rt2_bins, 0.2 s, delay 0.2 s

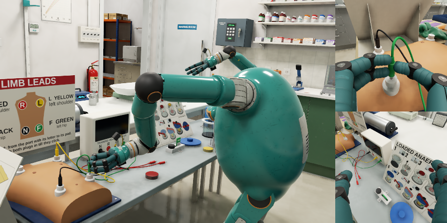R 388 -236 418, 70 51 -50, 59 -81 0, 126, tips 0 -75 146, 12 74 147, -12 74 147. L 419 550 139, 48 86 -21, 87 -49 -4, 4, tips 0 12 130, 12 -8 130, -12 -10 132. Base. Camera -239 1319 558, 43 -88 -21, -89 -45 6

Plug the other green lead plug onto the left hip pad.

0 128 128 128 128 128 128 0 128 128 128 128 128 128 128 128 128 128 128 125 128 128 128 255 128 128 128 128 128 128 128 128 128 128 128 128
